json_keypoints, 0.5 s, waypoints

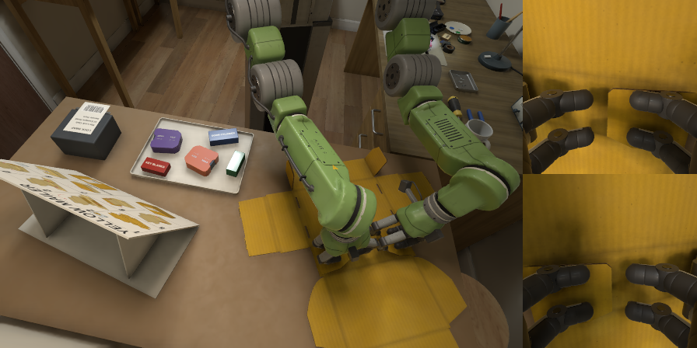R 636 -51 21, 0 31 -95, -1 95 31, 28, tips 19 -23 131, 18 21 130, -18 21 130, -18 -23 131. L 636 53 21, 0 -31 -95, -1 95 -31, 28, tips 18 23 131, 18 -21 130, -18 -21 131, -18 23 131. Base. Camera 802 -322 642, -54 17 -82, 21 98 6
{"right": {"points": [636.4, -87.4, 135.0, 635.9, -73.4, 13.5, 635.7, -28.0, 28.1], "thumb": [18.5, -23.1, 130.9], "index": [18.4, 20.6, 130.3], "middle": [-18.4, 20.6, 130.3], "ring": [-18.4, -22.8, 130.7]}, "left": {"points": [636.8, 89.7, 135.2, 636.3, 75.9, 13.6, 636.6, 30.1, 28.3], "thumb": [18.4, 22.9, 131.3], "index": [18.4, -21.2, 130.4], "middle": [-18.4, -21.1, 130.6], "ring": [-18.4, 23.1, 131.2]}, "base": [0.0, 0.0, 0.000]}

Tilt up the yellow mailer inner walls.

{"right": {"points": [600.3, -147.0, 210.8, 600.6, -141.1, 88.6, 600.5, -94.4, 100.3], "thumb": [18.5, -23.6, 131.4], "index": [18.4, 20.9, 130.4], "middle": [-18.4, 20.8, 130.4], "ring": [-18.4, -22.9, 131.1]}, "left": {"points": [600.0, 149.7, 210.6, 600.2, 144.2, 88.3, 600.2, 96.6, 100.3], "thumb": [18.4, 23.3, 132.0], "index": [18.4, -21.8, 130.4], "middle": [-18.4, -22.1, 130.6], "ring": [-18.4, 23.6, 131.8]}, "base": [-0.1, 0.0, 0.000]}
